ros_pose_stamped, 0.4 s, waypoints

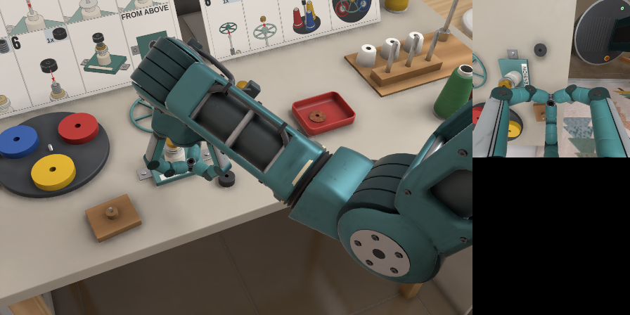R 460 157 90, 1 0 -100, -88 48 -1, 10, tips 0 -14 135, 11 6 136, -12 7 136. Camera -4 287 648, 61 -27 -74, -38 -92 1
pose: {position: {x: 0.4598, y: 0.1569, z: 0.0902}, orientation: {x: -0.512, y: 0.859, z: -0.002, w: 0.006}}
gripper: {position: 0.0102}
thumb: {thumb_x: 0.0000, thumb_y: -0.0137, thumb_z: 0.1355}
index: {index_x: 0.0111, index_y: 0.0064, index_z: 0.1358}
middle: {middle_x: -0.0119, middle_y: 0.0068, middle_z: 0.1356}

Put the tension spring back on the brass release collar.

pose: {position: {x: 0.5388, y: 0.1585, z: 0.1158}, orientation: {x: -0.654, y: 0.756, z: 0.000, w: 0.002}}
gripper: {position: 0.0000}
thumb: {thumb_x: 0.0000, thumb_y: -0.0103, thumb_z: 0.1333}
index: {index_x: 0.0056, index_y: 0.0027, index_z: 0.1318}
middle: {middle_x: -0.0053, middle_y: 0.0031, middle_z: 0.1312}
